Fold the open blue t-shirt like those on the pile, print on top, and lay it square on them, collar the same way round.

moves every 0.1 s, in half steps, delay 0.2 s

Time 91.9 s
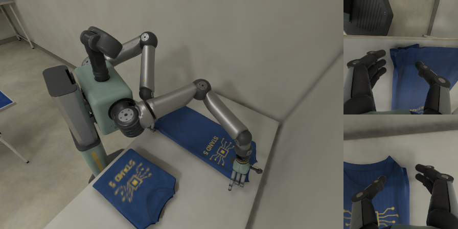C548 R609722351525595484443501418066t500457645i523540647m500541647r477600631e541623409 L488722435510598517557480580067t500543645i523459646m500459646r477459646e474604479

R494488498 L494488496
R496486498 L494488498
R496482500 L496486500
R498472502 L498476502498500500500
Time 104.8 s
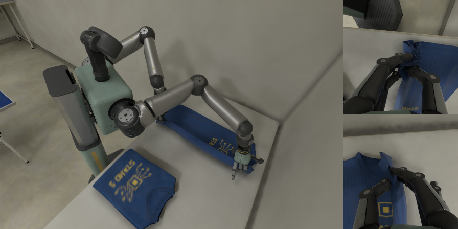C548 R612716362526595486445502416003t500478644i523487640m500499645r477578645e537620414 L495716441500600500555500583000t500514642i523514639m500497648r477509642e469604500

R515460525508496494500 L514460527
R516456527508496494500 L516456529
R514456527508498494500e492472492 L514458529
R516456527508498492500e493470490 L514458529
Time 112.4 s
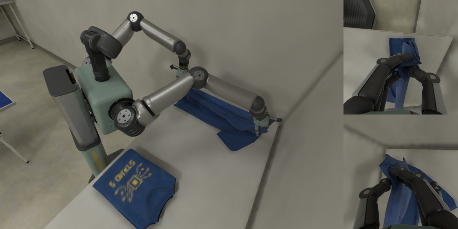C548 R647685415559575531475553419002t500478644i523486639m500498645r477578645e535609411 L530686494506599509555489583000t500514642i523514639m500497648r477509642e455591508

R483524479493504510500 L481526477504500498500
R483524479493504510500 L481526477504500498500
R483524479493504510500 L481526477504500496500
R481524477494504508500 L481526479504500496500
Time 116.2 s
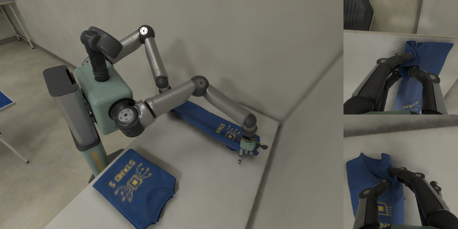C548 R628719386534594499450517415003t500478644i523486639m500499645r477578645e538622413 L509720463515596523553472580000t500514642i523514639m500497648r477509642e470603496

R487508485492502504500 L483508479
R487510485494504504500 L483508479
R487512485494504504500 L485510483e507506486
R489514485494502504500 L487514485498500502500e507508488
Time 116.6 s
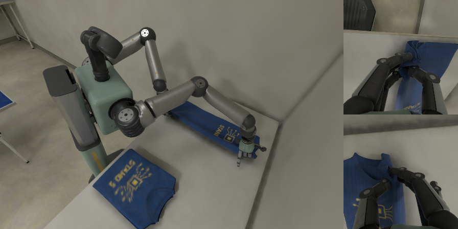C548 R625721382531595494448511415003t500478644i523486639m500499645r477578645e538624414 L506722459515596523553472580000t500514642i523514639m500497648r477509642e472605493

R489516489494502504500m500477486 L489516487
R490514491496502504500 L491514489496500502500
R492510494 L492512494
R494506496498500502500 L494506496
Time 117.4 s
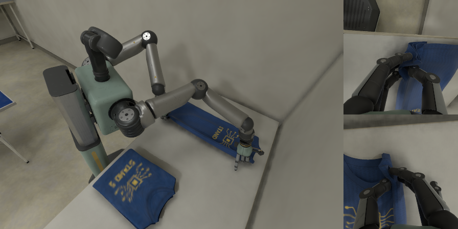C548 R623726379527595488446505416003t500479644i523486639m500499646r477578645e539627414 L504726455514597521554475580000t500514642i523514639m500497648r477509642e473607491

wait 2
Rt500526488i500495496m500480488r500501499 Lt500481490i500498500m500518490r500505496
Rt500513495i500513504m500498496r500510495 Lt500494497i500483505m500502496r500489502
Rt500494500i500534508m500522501r500514492 Lt500513502i500464508m500485499r500473504
R498496500t500484501i500546507m500529501r500519489 Lt500523503i500459507m500471499r500460504
Rt500480502i500542504m500529501r500516489 L498498500t500527504i500465504m500472500r500466503
Rt500485502i500526501m500524501r500512491 Lt500518503i500477501m500478500r500478501
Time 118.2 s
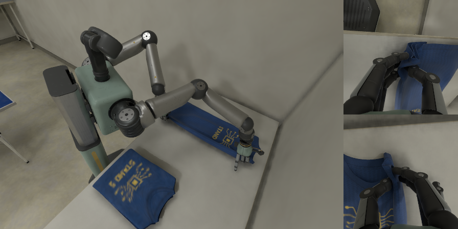C548 R623726379527595488446505416011t500480643i523504644m500508645r477587640e539627414 L504726455514597521554475580008t500517642i523494645m500491646r477494645e473607491

Rt500493501i500511500m500513500 Lt500508501r500489500
Ri500502500r500504496
Rm500502500
Rr500504496
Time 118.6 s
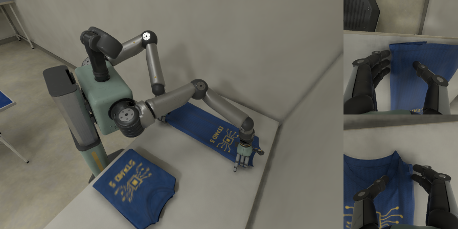C548 R623726379527595488446505416054t500463645i523536647m500535647r477599632e539627414 L504726455514597521554475581055t500537645i523466647m500465647r477466647e473607491

Rr500503498
hold
R496496500r500504497 L496496500
R494494498r500502498 L494494498
R492492496 L494494496
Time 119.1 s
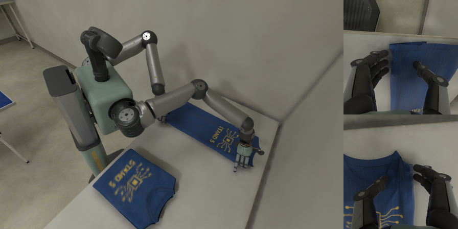C548 R623726379527595488446505416055t500463645i523536647m500536647r477601631e539627414 L504726455514597521554475581056t500537645i523465647m500464646r477465647e473607491

R492492494 L494494494
R494492494r500502498 L494496494
R494494494 L492496494
R492494494 L492494494
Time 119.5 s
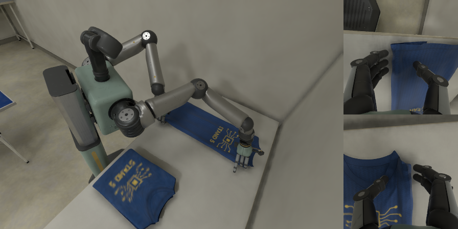C548 R622725377527595488446505416055t500463645i523536647m500536647r477601631e539627414 L503725454514597521554475580056t500537645i523465647m500464646r477465647e473607490

R492492496 L494494494
R494492496 L494496496
R492494494 L492496496
R492494494 L492494494
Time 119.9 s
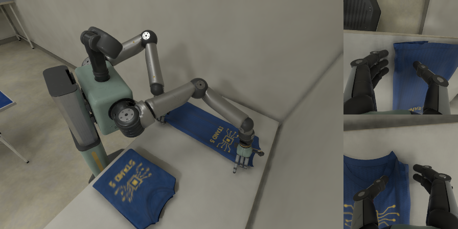C548 R621724376527595488446505416055t500463645i523536647m500536647r477601631e538626415 L502725452514597521554475581056t500537645i523465647m500464646r477465647e473606490

R492494494 L494494494
R494494496 L494494494
R494494496 L492496496
R492494496 L494496496
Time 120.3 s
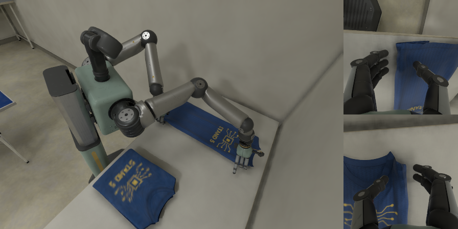C548 R621724375527595488446505416055t500463645i523536647m500536647r477601631e538625415 L502724451514597521554475580056t500537645i523465647m500464646r477465647e473606489

R494494498
hold
hold
hold
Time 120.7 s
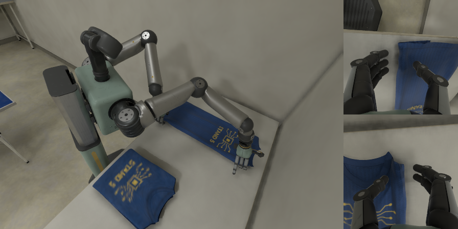C548 R620723374527595488446505416055t500463645i523536647m500536647r477601631e538625415 L501723450514597521554475580056t500537645i523465647m500464646r477465647e473606488

R496490500498502500500t500497500i500502500m500502500 L496490502498500502500t500502500i500497500m500498500r500497500
R496478502496502502500t500495500i500505500m500505500 L496478502496500502500t500505500i500494500m500495500r500494500
R496462504496502504500t500495500 L498464502494500504500
R496450506494502504500 L500452504494500504500
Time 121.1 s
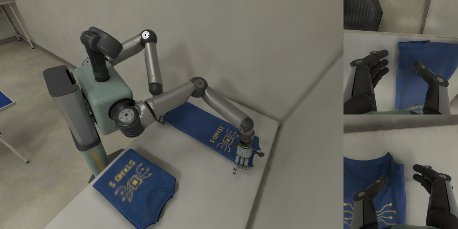C548 R620722374527595487446504416057t500462645i523536647m500536647r477601631e538625415 L501722450513597520554476581057t500538645i523464647m500464646r477464647e473605489

R495442510e490470501 L505448516494500506500
R497438516e488464499 L510446527492500506500
R499434520 L514446531492498506500
R499434522 L514446531494498504500e468474532
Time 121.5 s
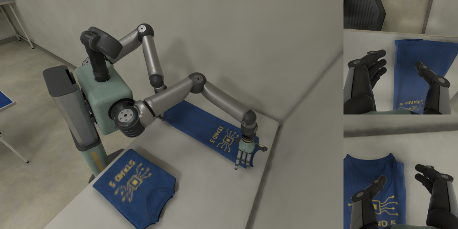C548 R620710376525595484445500417065t500458645i523540647m500540647r477601631e535617416 L502711453509599514555483582065t500542645i523459647m500460646r477459647e466599498

R499436520 L514448531494500504500e468474528
R501434518 L514446531494500506500
R499434520 L514448529494500506500
R499434522 L514448531492500504500
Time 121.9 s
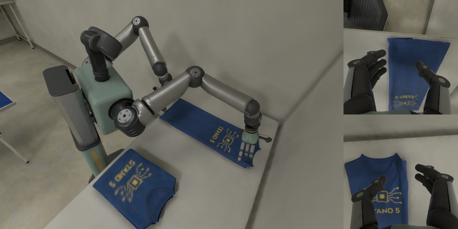C548 R620696380525595484445500416065t500458645i523540647m500540647r477601631e532610416 L506699460506599509555489583065t500542645i523459647m500460646r477459647e459593505

R499436522 L514446531492500504500
R499434520 L512446531494500506500
R499442516 L510452527494500506500
R499450514 L511458523496500504500
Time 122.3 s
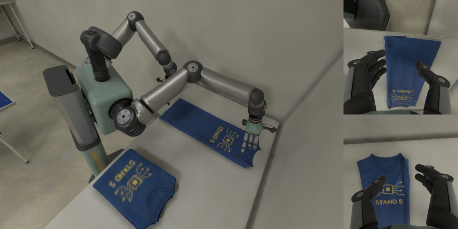C548 R620682385525595484445500416065t500458645i523540647m500540647r477601631e529603415 L509688467502600503555496583065t500542645i523459647m500460646r477459647e453590509

R497462512 L507470518496500502500
R498474508 L503480512
R498484504500502500500 L500488508
hold
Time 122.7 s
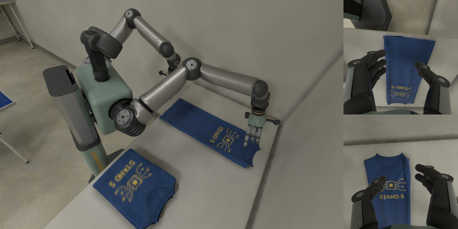C548 R621674387525595484445500416065t500458645i523540647m500540647r477601631e527600414 L512681470500600500555500583065t500542645i523459647m500460646r477459647e450588511

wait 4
R496498502
hold
hold
L497498512500502500500e498496500
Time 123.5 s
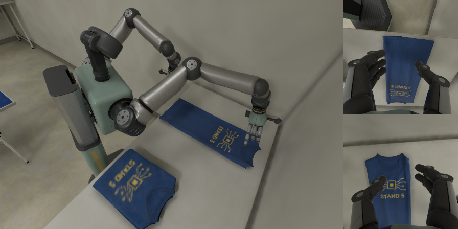C548 R621673388525596484444500417065t500458645i523540647m500540647r477601631e527600413 L512681471501600500555500583065t500542645i523459647m500460646r477459647e450588511

L496498526500504500500e492496506
R496498502 L495496546500508500500e483498517
L492496562500512500500e479500523
L493494576500514500500e474498527
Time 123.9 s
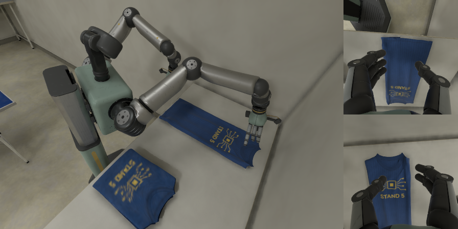C548 R621673388525596484444500417065t500458645i523540647m500540647r477601631e527599414 L512681474500600500557500582065t500542645i523459647m500460646r477459647e448587511

L493494584500514500500e472500526
L493494586500516500500e474500525
L493496586500516500500
L493494586502516500500
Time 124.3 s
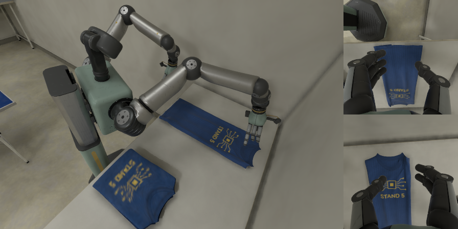C548 R621673388525596484444500417065t500458645i523540647m500540647r477601631e527600414 L510680494500600500567500574065t500542645i523459647m500460646r477459647e440587519

L493494588502516500500
L493494586500516500500
L493496582500516500500
L493494576502514500500e493512516
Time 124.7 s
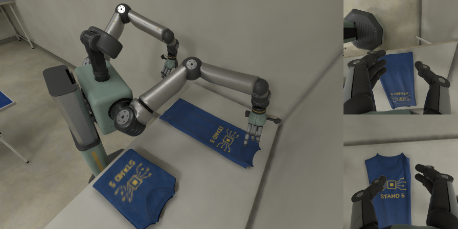C548 R621673388525596484444500417065t500458645i523540647m500540647r477601631e527600414 L509679510500600500575500567065t500542645i523459647m500460646r477459647e436587522

L494494566502512500500e499514516
L495496548502508500500e502510508
L496498532502506500500e504504502
L497498516e504502498
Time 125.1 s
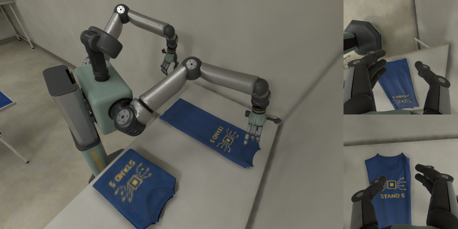C548 R621673388525595483444500417065t500458645i523540647m500540647r477601631e527600414 L508678527500600500581500558065t500542645i523459647m500460646r477459647e433589526

R498498498
hold
hold
hold
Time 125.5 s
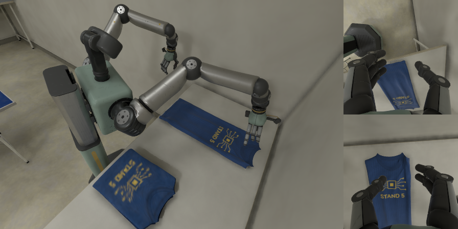C548 R621673388525595484444500417065t500458645i523540647m500540647r477601631e527600413 L508678529500600500582500557065t500542645i523459647m500460646r477459647e433589526

hold
L498500498
hold
hold
L498498498
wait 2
R498498500
R504498504502498498500
R513500513504494494500
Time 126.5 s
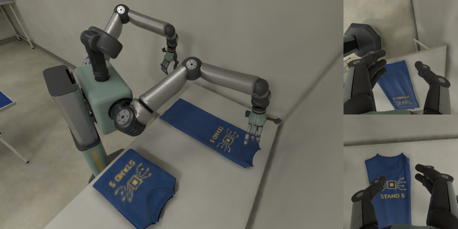C548 R621673388525595484444500417065t500458645i523540647m500540647r477601631e527600413 L508678529500600500582500557065t500542645i523459647m500460646r477459647e433589526

R523502521509490490500
R534504530511486489500
R542504539513484485500e518522493
R547502547517480483500e520528495
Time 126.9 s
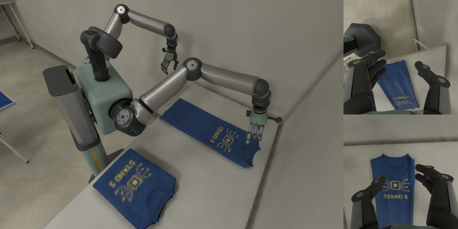C548 R626674393531595491451508413065t500458645i523540647m500540647r477601631e529601412 L508678529500600500582500557065t500542645i523459647m500460646r477459647e433589526

R553502559521474479500e525530491
R554500569523472477500e525532489
R551498579525470477500e525538487
R547494587528466476500e527540488
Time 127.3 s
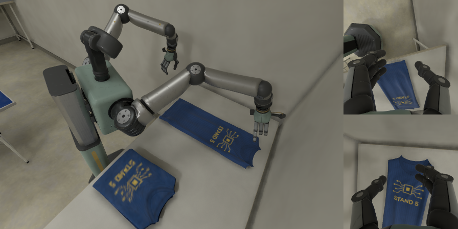C548 R636675404542590508466524409065t500458645i523540647m500541647r477601631e532605412 L508678529500600500582500557065t500542645i523459647m500460646r477459647e433588526

R539492592532464476500e527542486
R526492594533462478500e527542482
R516490597535460478500e525546481
R504486594537462480500e525548481
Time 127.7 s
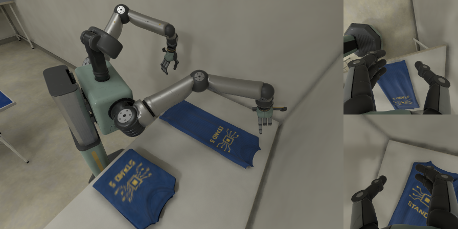C548 R646674424550578538494547412065t500458645i523540647m500541647r477601631e537612409 L508678529500600500582500557065t500542645i523459647m500460646r477459647e433589526

R490486592539462482500e523550481
R481486583539462482500e523548477
R474490571537464486500e520552475
R470492558537468488500e522552473
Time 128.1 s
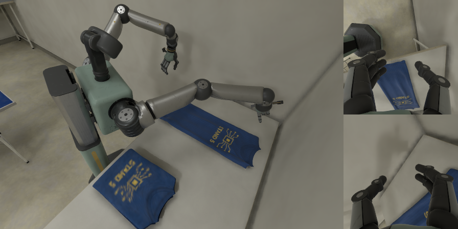C548 R646670447543553573527570434065t500458645i523540647m500541647r477601631e543624405 L508678529500600500582500557065t500542645i523459647m500460646r477459647e433589526

R469496544537470488500e520554471
R470496530535474488500e518552473
R467500520533478492500e512546473
R467502512531480492500e512546473
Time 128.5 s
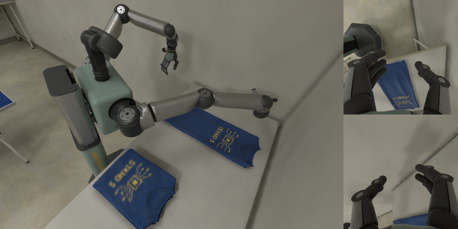C548 R640668457528528592545580461065t500458645i523540647m500541647r477601631e546634401 L508678529500600500582500557065t500542645i523459647m500460646r477459647e433589526

R470502504526482494500e510544475
R474504498522486495500e507538476
R476502497520488495500e505532478
R480500497516490497500e505526484
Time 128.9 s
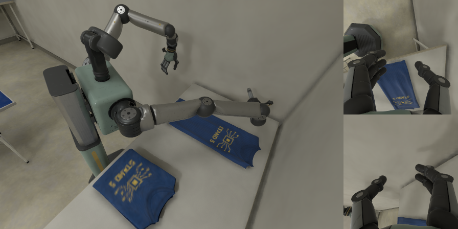C548 R635668458518510598552584482065t500458645i523540647m500541647r477601631e548640397 L508678529500600500582500557065t500542645i523459647m500460646r477459647e433589526

R482500497510494499500e502518492
R486500497506496498500
hold
hold
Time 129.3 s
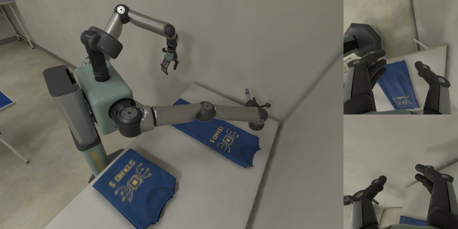C548 R632669457512499599554584494065t500458645i523540647m500541647r477601631e549646394 L508678529500600500582500557065t500542645i523459647m500460646r477459647e433589526

hold
hold
hold
R494496498
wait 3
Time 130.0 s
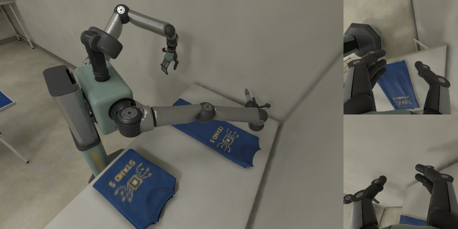C548 R632669457512499599555584495065t500458645i523540647m500541647r477601631e549646394 L508678529500600500582500557065t500542645i523459647m500460646r477459647e433589526

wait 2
R498498498498502498500
R500500494496502496500
R500500492492500494500
R503500490490500491500
R505500488489502489500e500496502
